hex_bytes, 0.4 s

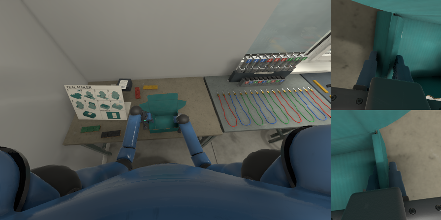R 105 828 433, -4 86 51, 100 0 9, 14. L -120 800 389, 27 95 15, 96 -28 6, 31. Base. Camera 858, 0 85 53, 100 0 0

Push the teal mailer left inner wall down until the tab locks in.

800800800800800800E908577ED8869CD972858ADE800800800
